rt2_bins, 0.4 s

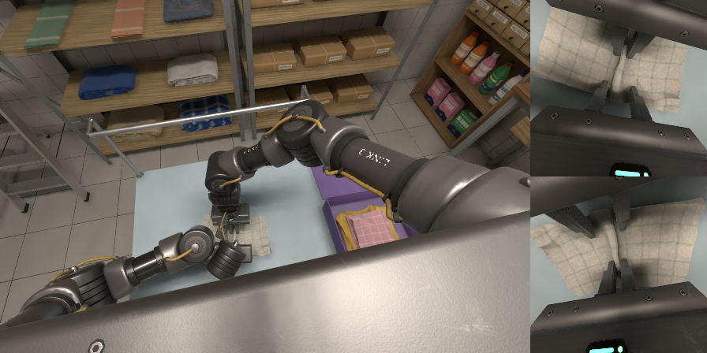R 377 34 15, -18 3 -98, 16 99 0, 10. L 311 40 16, 33 -5 -94, -16 -99 0, 36. Base. Head -12 60. Camera 114 -14 797, 49 -10 -87, -21 -98 0

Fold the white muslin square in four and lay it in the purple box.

0 128 128 128 128 128 128 243 128 128 127 128 127 128 184 128 128 128 128 128
